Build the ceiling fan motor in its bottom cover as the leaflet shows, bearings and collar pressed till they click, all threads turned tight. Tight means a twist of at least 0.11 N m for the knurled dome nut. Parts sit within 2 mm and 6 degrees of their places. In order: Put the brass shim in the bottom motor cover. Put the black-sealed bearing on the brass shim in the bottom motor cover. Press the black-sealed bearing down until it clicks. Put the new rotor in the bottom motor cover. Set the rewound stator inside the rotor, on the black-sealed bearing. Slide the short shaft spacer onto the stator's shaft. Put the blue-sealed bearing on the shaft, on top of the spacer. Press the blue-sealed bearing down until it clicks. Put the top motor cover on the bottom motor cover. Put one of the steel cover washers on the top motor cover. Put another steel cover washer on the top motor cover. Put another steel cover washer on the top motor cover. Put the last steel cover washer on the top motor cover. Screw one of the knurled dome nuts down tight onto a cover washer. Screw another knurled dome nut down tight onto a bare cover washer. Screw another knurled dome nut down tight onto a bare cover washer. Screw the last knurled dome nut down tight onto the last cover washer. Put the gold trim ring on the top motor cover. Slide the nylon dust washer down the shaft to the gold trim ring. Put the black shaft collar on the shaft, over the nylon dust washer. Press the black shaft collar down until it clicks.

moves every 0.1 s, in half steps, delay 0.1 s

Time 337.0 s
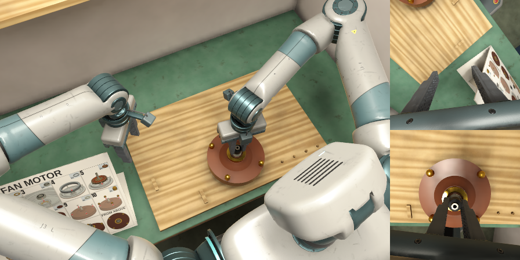C563 R525756363500600500596500528025e589671416 L449723351500600500483500401072e396631289

R501506498
hold
hold
R501502498500500500510
R501502498500500500508
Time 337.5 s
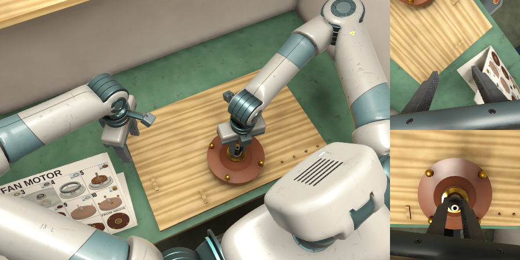C563 R525758363500600500596500528025e588672416 L449723351500600500483500401072e396631289

hold
hold
R501496498
R501486498
R501480498
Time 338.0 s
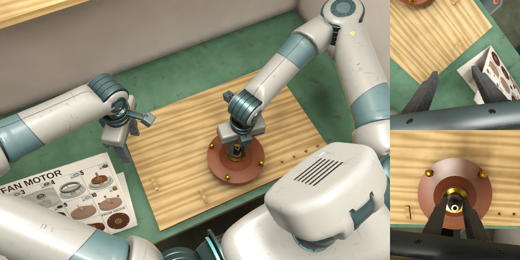C563 R525758363500600500596500528033e588672416 L449723351500600500483500401072e396631289

R501478498
R501482498
hold
hold
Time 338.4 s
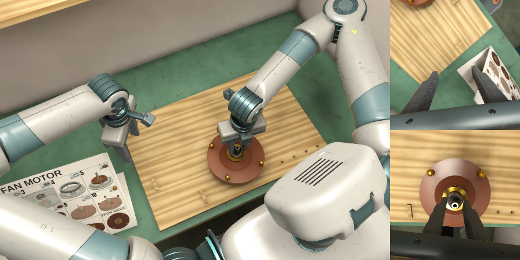C563 R525755363500600500596500528033e589670416 L449723351500600500483500401072e396631289

hold
R501500498500500500485
hold
hold
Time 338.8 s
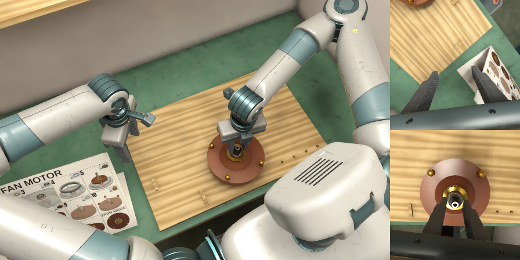C563 R525754363500600500596500528033e589669416 L449723351500600500483500401072e396631289

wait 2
R503510500
R503516500
R501524498
R501526498
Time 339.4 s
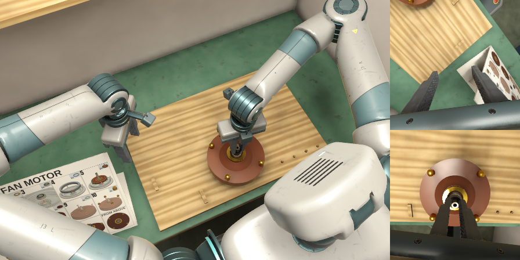C563 R525755363500600500596500528018e589670416 L449723351500600500483500401072e396631289

R501530498
R501534498
R502536497
hold
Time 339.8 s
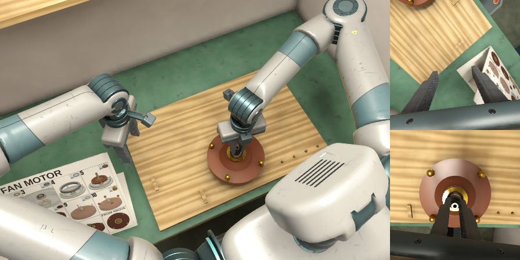C563 R525755363500600500596500528018e589671416 L449722351500600500483500401072e396631289

hold
hold
R504514498
R504490501e507484500
R508454506e517458498
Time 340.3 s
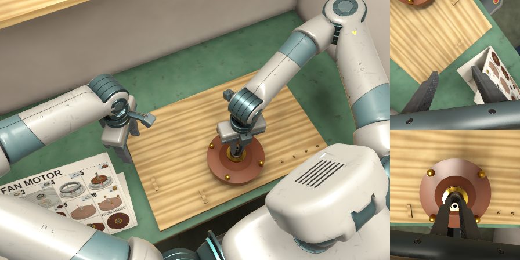C563 R525755363500600500596500528018e588671416 L449723351500600500483500401072e396631290

R515420516e534434495
R533404540502498501500e574428495
R551416566500496500540e608444493
R567434588500496500540e636458489
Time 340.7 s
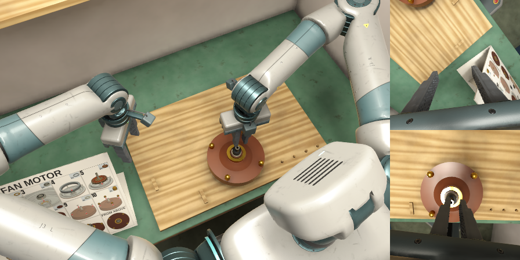C563 R528744367500600500596500529018e593663416 L448722351500600500483500401072e396631289

R573446600500496500540
R573454600500496500512
R569462594
R556478575
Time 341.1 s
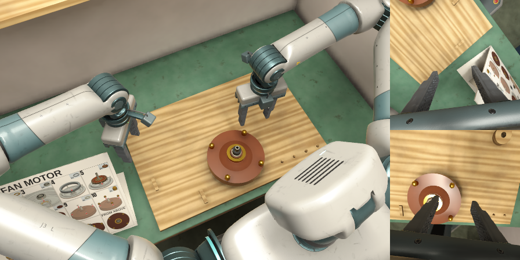C563 R539735382499600500595501531069e615658413 L449722351500600500483500401072e396631289

R544492555501498498500
R526502532
hold
hold
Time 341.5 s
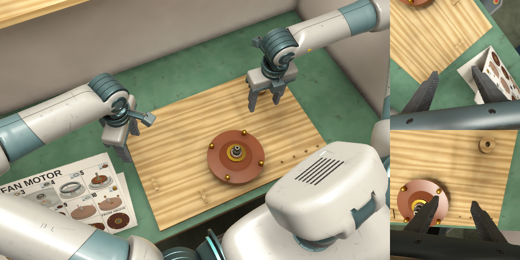C563 R545734391500600500595500532069e627659411 L449722351500600500483500401072e396631289

hold
hold
hold
hold
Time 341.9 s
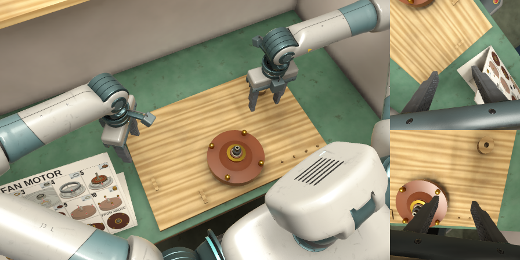C563 R545734391500600500595500532069e627659411 L449722351500600500483500401072e396631289

R500500497
hold
hold
R500502497
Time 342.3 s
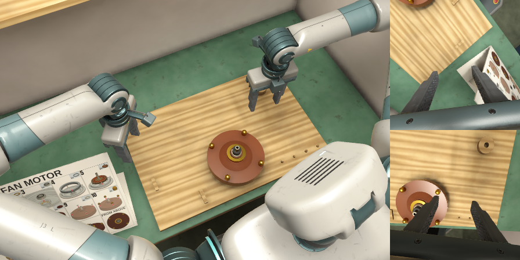C563 R545734391500600500595500532069e627659411 L449722351500600500483500401072e396631289

done
